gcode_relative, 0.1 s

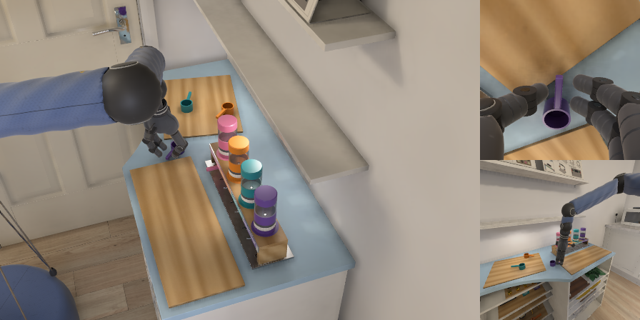R 702 -128 47, 10 12 -99, -66 75 2, 28, tips 0 -26 177, 15 25 178, -15 24 179. Camera 363 -1403 1152, 31 68 -66, 90 -43 -1

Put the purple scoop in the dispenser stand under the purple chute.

G91 G1 X0.0 Y0.4 Z-3.1 A0.0 B0.0 C0.0 S19.1
M100 (thumb) 0.0 2.0 0.0
M100 (index) 0.0 -2.0 0.0
M100 (middle) 0.0 -2.2 0.0
